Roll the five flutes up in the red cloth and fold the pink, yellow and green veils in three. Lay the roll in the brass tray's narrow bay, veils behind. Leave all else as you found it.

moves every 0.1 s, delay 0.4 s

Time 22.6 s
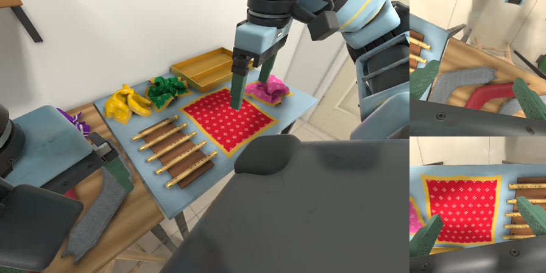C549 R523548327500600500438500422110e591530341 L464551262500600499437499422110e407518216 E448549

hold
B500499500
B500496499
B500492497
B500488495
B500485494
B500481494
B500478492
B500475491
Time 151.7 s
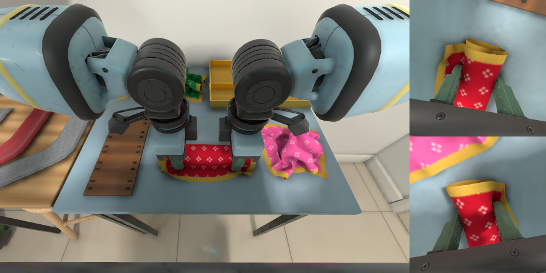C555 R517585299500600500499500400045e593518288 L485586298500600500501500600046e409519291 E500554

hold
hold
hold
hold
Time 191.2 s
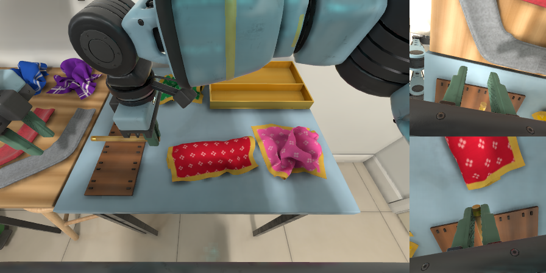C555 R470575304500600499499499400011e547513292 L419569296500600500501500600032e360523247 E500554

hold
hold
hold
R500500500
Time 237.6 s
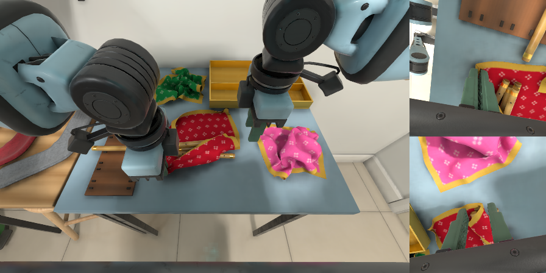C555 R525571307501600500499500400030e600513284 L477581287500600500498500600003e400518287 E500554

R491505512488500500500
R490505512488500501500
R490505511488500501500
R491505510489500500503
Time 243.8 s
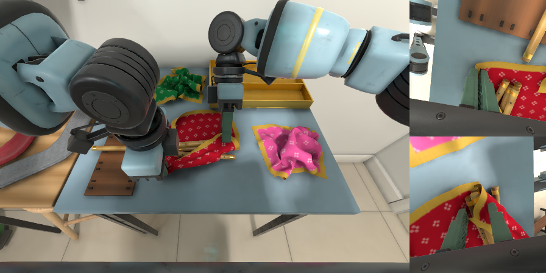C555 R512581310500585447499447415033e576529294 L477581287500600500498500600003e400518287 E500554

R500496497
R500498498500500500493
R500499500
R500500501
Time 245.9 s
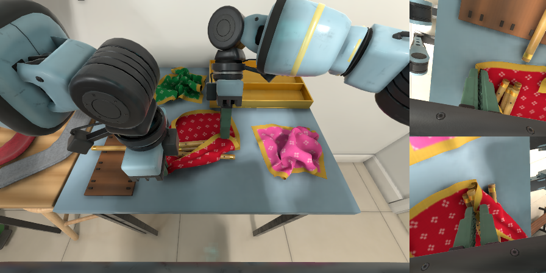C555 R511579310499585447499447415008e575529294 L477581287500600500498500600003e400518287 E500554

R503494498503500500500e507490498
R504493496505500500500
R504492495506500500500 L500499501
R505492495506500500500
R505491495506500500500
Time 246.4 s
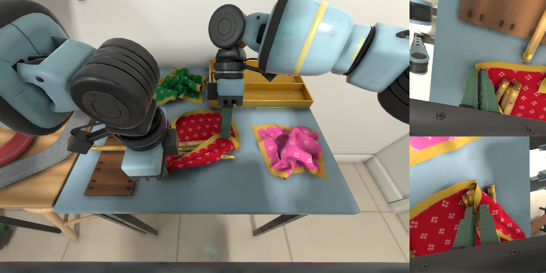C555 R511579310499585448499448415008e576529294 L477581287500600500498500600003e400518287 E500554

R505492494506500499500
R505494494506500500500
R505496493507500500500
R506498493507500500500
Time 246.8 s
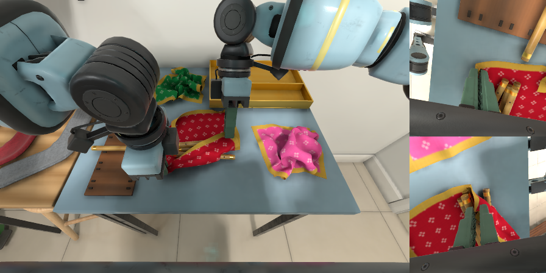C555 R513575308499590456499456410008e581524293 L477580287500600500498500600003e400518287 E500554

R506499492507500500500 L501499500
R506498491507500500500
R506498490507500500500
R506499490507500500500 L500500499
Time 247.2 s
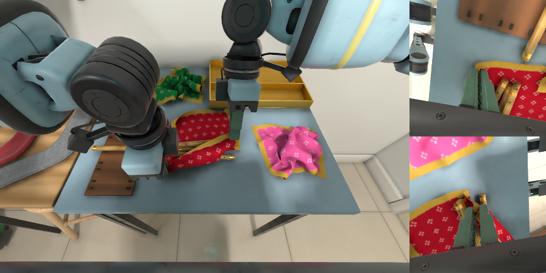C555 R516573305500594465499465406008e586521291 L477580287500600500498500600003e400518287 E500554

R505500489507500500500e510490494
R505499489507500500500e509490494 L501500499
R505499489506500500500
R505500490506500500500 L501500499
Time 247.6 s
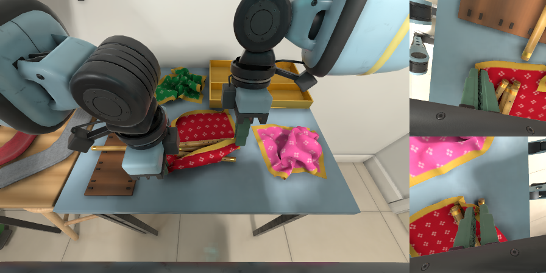C555 R518572301500597475499475403008e592519289 L478580287500600500498500600003e401518287 E500554

R504501490506500500500
R503502490506500500500 L500500499
R503504490506500500500 L500501499
R503505490505500500500 L501502499
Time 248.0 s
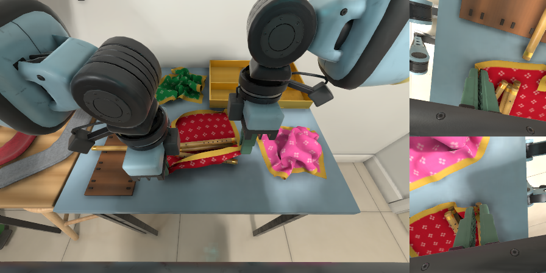C555 R520572297500599485499485401008e596515286 L478580287500600500498500600003e401518288 E500554

R503505490505500500500 L501502498
R503506490505500500500 L501502498
R503506490505500499500 L500502499
R503506491504500499500 L500503499
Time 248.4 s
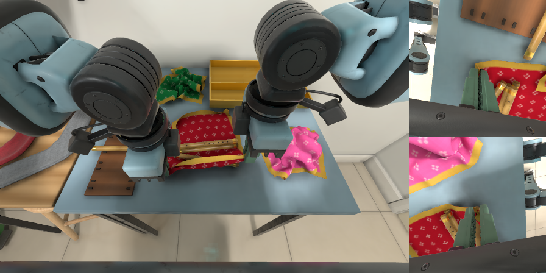C555 R522573292500600495499495400008e599514285 L478580286500600500498500600003e401518288 E500554

R502506492503500500500 L500503499
R502506492502500500500 L500502498
R502506491502500500500 L500502498
R502505492e499497499 L500503499
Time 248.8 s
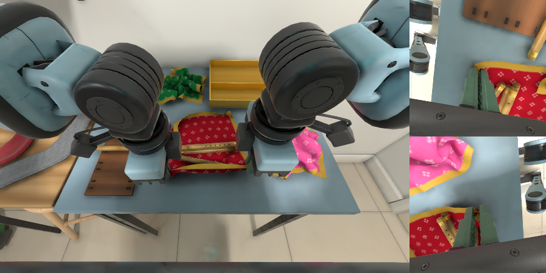C555 R523576288500600502499502400008e600514284 L479581286500600500498500600003e402518288 E500554

R502505492501500499500 L500503499
R502505492 L500503498
R502506491501500500500 L500503498
R502506492 L500503498
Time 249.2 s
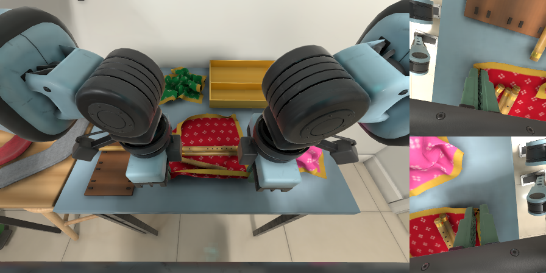C555 R523579285500600506499506400008e601514284 L479582285500600500498500600003e402519288 E500554

R502505492 L500503499
R502505493500500499500 L499503499
R502505494 L499502499
R502504494500500499500 L499502499
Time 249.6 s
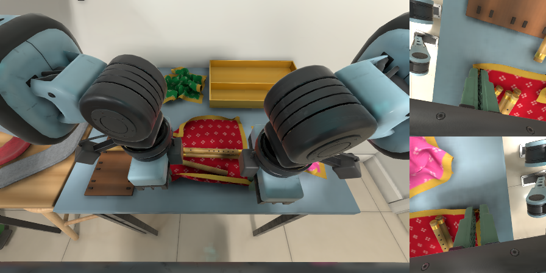C555 R524581281499600508499508400008e601514284 L479584284500600500498500600003e402520288 E500554

R502503495 L499502499
R502503497
R501502498500500499500 L499501500
hold
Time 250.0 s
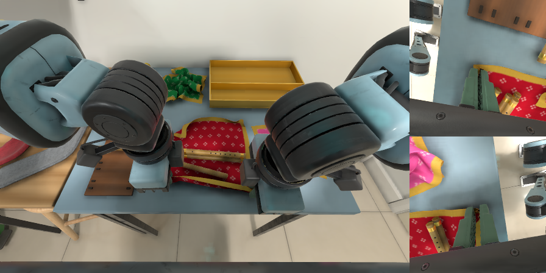C555 R524583278499600508499508400008e601515284 L479585284501600500498500600003e402520289 E500554

hold
hold
hold
R501500499 L499499499
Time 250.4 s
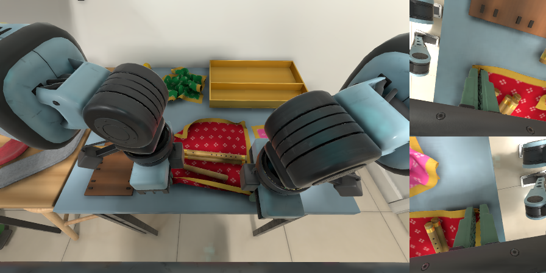C555 R524584277499600509499509400008e600515284 L480585283501600499498501600003e403521289 E500554

R499500498 L499498498
R498500497 L499498497
R498500497 L500499496
R499500496499500499500 L500500496
R499501495498499500500 L500500495
R499501495497499500500 L500501494500501500500
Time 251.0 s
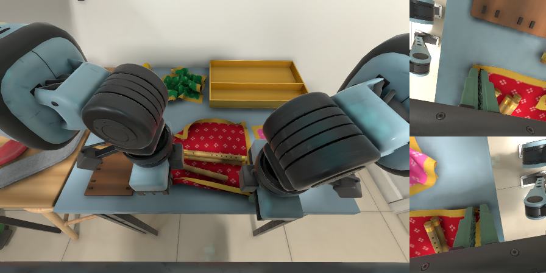C555 R523584277500600509499509400008e599515285 L479585283500600500498500600003e403521289 E500554

R500501494496500500500 L500501493
R500501493495500500500 L500501493500501500500
R500501493495500500500 L500501494
R500501494496500499500 L500501494500501501500
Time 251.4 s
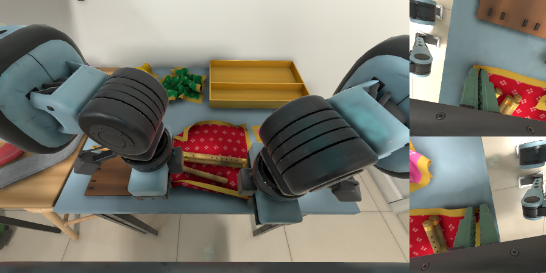C555 R523584275500600506499506400008e598516285 L479585280500600500498500600003e403520289 E500554

R500501494496500499500 L499501494
R500501495496500500500 L499501495500501500500
R500501496497500500500 L499501497
L500501498
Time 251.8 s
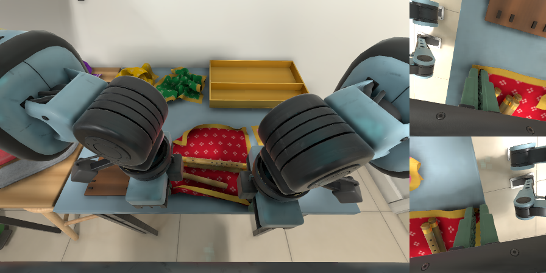C555 R523584272500600500499500400008e598517286 L479586278500600500499500600003e403521289 E500554

R500500499 L500500499
hold
hold
R500500500500500500520 L500500500501500500523
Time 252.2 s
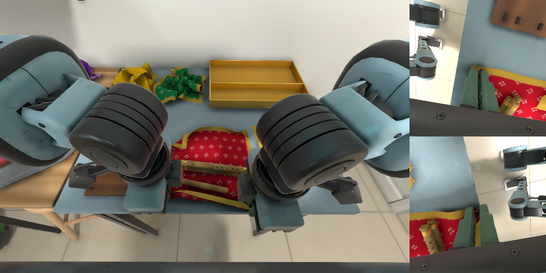C555 R523585270501600495499495400008e598518286 L479586276500600500501500600003e404521289 E500554

hold
hold
hold
hold
hold
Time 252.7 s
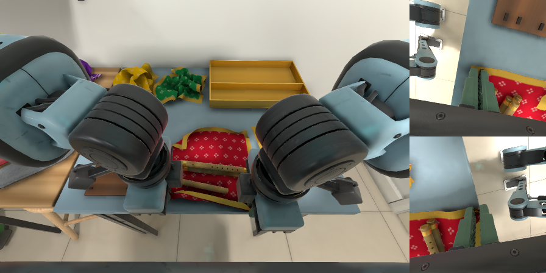C555 R523585270501600495499495400015e598518286 L479586276500600500501500600012e404521289 E500554

R500497500 L500498500
R501494499 L500495499
R501491499 L499492498
R501490500 L499491498
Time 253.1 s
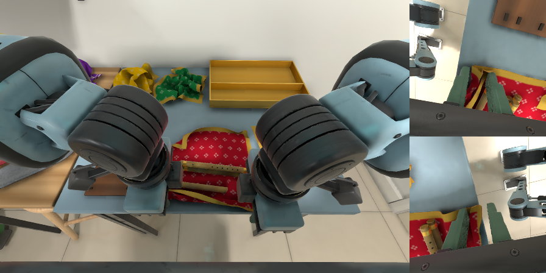C555 R523585270501600495499495400028e598518286 L479586276500600501501499600026e404521289 E500554

R501489500 L498490499e498490497
R502489501 L497490500
R505487503 L494489502
R509487505501500500500 L490488503
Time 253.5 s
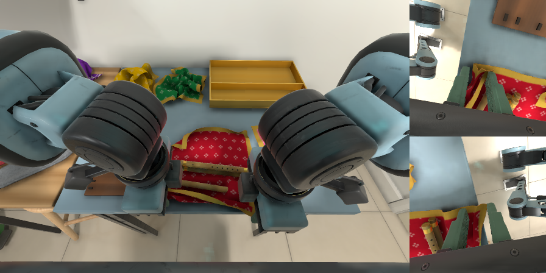C555 R523582270501600495499495400028e599516285 L479584275500600501501499600026e404519289 E500554

R513485507 L486487506
R517484508502500500500 L484487507
R518485510502500501500 L483487508
R518486510502500501500e519494483 L483487508
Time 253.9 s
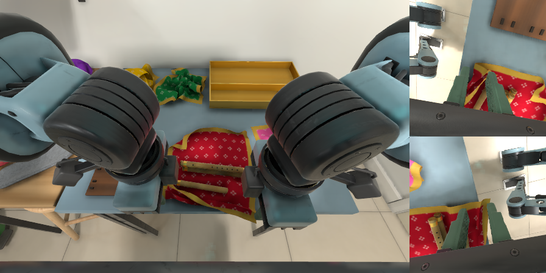C555 R524578271501600495499495400028e600514284 L478580276500600500501500600026e402517288 E500554

R515488509502500500500 L485490507
R512491506 L488492506
R507495504501500500500 L493495504
hold
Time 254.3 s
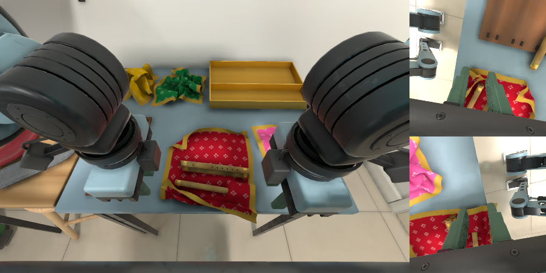C555 R531571274500600498499498400028e609512278 L471575279500600501501499600026e394515283 E500554

hold
hold
L511501502499501500500e511494506
L522501504499502500500e522494513
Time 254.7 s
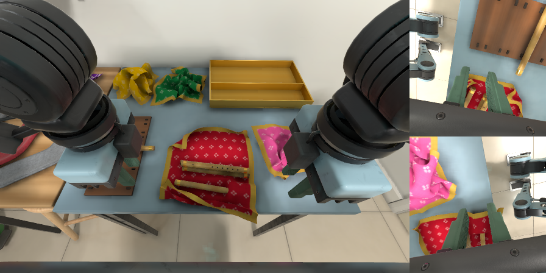C555 R536566277499600500499500400028e614510273 L466570281500600501501499600026e389514279 E500554

L530501505500503500500
L534502506500503500500
L536502507500503500500
L537503507500503500500
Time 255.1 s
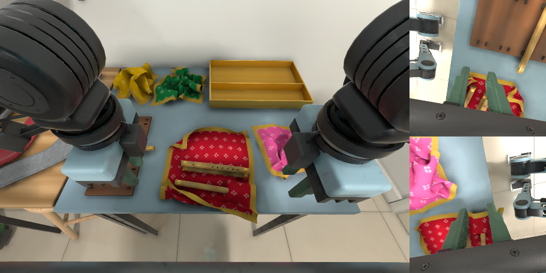C555 R536566277500600500499500400028e615510273 L469571282500600500502500600026e391514280 E500554

L535503507500503500500
L532504506500503500512e531500510
L526505506e526500507
L521505505500502499500e521501504
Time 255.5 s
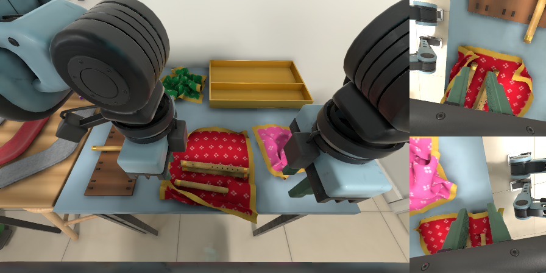C555 R536566277500600500499500400028e614510273 L484571284499600499506501600026e405513288 E500554

L519507505500502499500
L517509505501502500500
L515510505501502500500
L512510504500502500500
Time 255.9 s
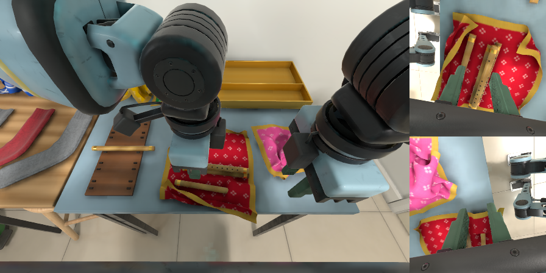C555 R536567277500600500499500400028e614510273 L496574287499600499510501600038e419513293 E500554

L508510503
L504510502
L501510501
L500510500
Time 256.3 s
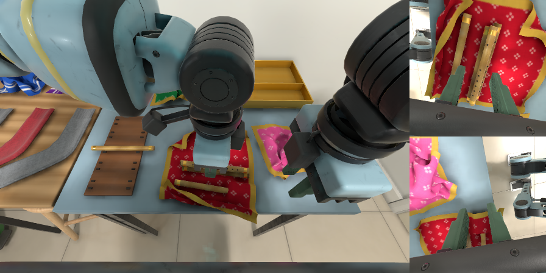C555 R536566277500600500499500400028e614510273 L503577289499600500513500599038e426515294 E500554

L500509500
L500509500
L500508500
L500507500
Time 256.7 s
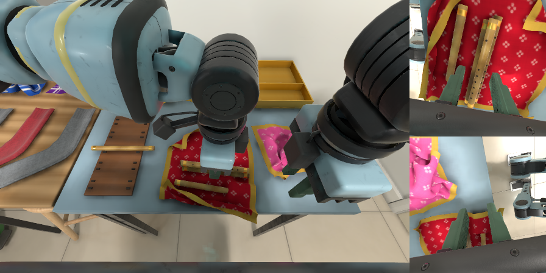C555 R536566277500600500499500400028e614510273 L505581290499600500514501599038e429518295 E500554

L500506500
L500505500
hold
hold
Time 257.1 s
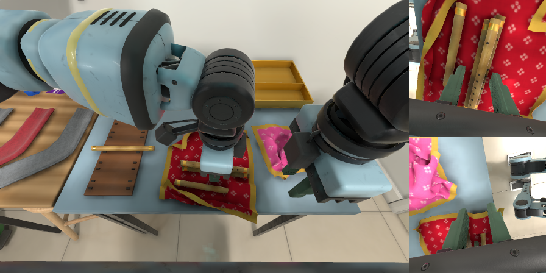C555 R536566277499600500499500400028e614510273 L505585289499600500514500599038e429520295 E500554

L500500500
hold
hold
L500500500500500500482
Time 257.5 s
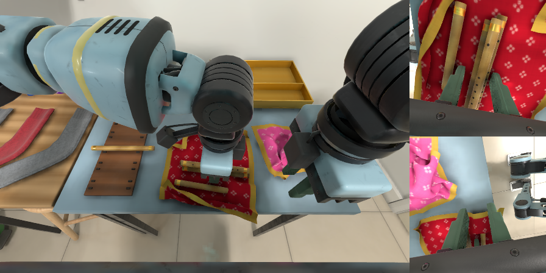C555 R536566277499600500499500400028e614510273 L505587289499600500514501599038e429521296 E500554

hold
hold
hold
hold
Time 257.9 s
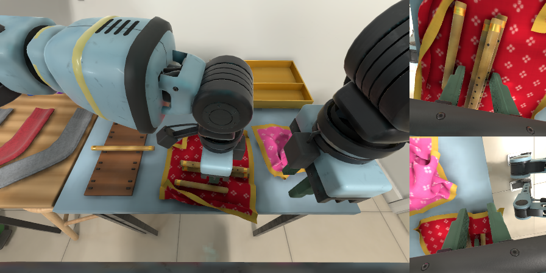C555 R536566277499600500499500400028e614510273 L505587289499600500514501599037e429521296 E500554

hold
L500500500500500500506
hold
hold
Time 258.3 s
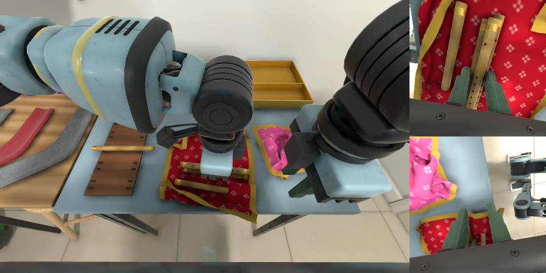C555 R536566277499600500499500400028e614510273 L505587289499600500514501599023e429521296 E500554

hold
hold
L500499500
L500497501
L500496501
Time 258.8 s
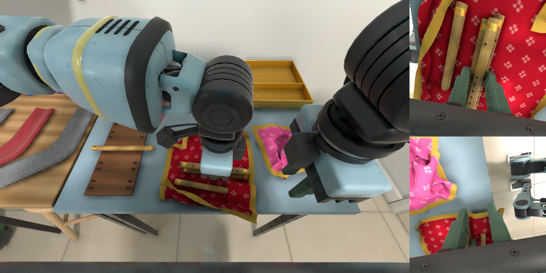C555 R536566277499600500499500400028e614510273 L505587289499600500514501599023e429521296 E500554

L500497501
L500499502
L499499503500499500500
L498500505500498499500
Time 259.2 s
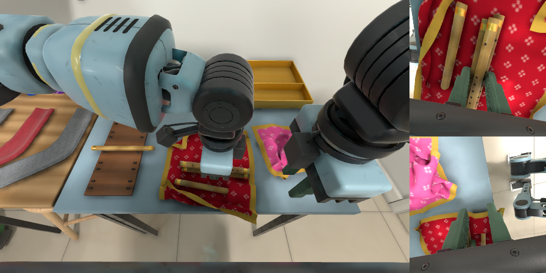C555 R536566277499600500499500400028e614510273 L505586290499600500514500599023e429521296 E500554

L498500508500497499500
L498500509500497500500
L497500510500497500500e498496499
L497500510501497500500e496496499
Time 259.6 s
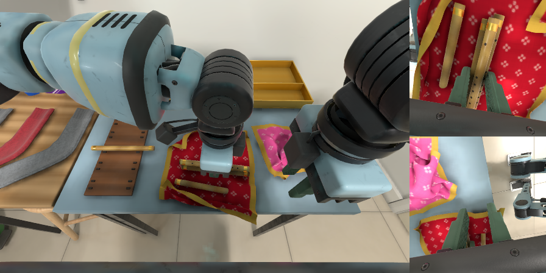C555 R536566277499600500499500400028e614510273 L505585291499600500513500599023e429521296 E500554

L497500510501496499500
L498500508
L498500507500498500500
L499500504
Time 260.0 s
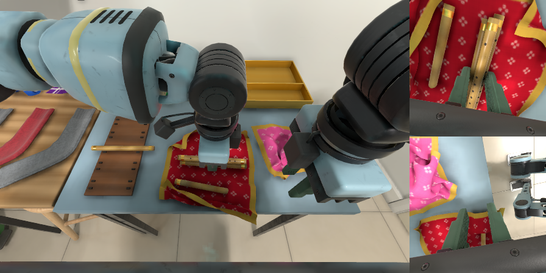C555 R536566277499600500499500400028e614510273 L504586295500600500508500600023e427521295 E500554

L499501503500499500500
hold
L500502501
L500503501
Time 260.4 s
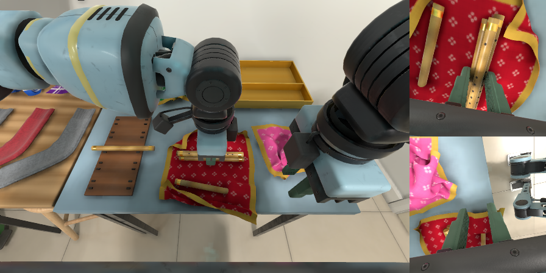C555 R536567277499600500499500400028e614510273 L503586298500600500504500600023e426521295 E500554

hold
L500501500
hold
hold
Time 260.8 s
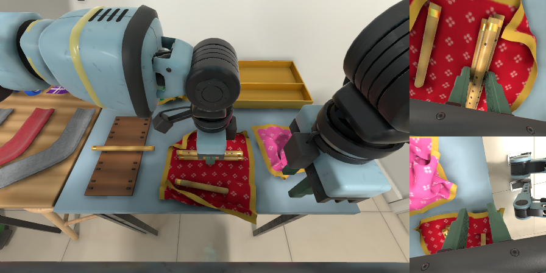C555 R536567277499600500499500400028e614510273 L503586299500600500504500600023e426521295 E500554

L500500500500500500510
hold
hold
hold
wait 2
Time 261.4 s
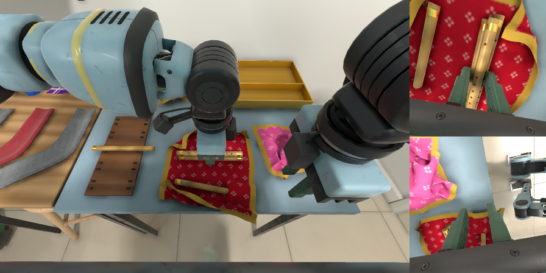C555 R536567277499600500499500400028e614510273 L503587299500600500504500600027e426521295 E500554

R499501501 L500496500
R497503502 L500492500
R495505503 L500489500
R495505503 L500489500
R494506504 L499489500
R493506504 L498490499
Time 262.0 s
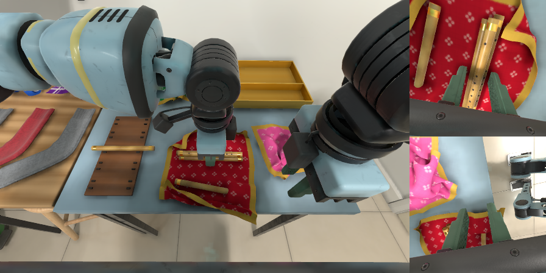C555 R536567277499600500499500400028e614510274 L503585299500600500504500600033e426521295 E500554

R492507505 L497492497500501500500
R492507506500500500491 L495494493500501500493
R490507507 L489495485500502500500
R488508508 L484495478500504500500e486494496
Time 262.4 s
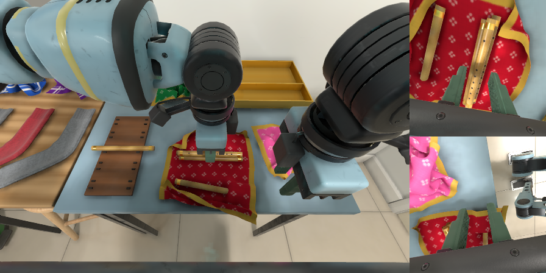C555 R533569279500600500499500400028e612511276 L502581299500600500504500600033e425519295 E500554

R488508509 L482496474500505501500e485491495
R489508509500500500491 L482498474499505501494
R491509507 L486499479499504500500
R494510504 L491500486499503500500
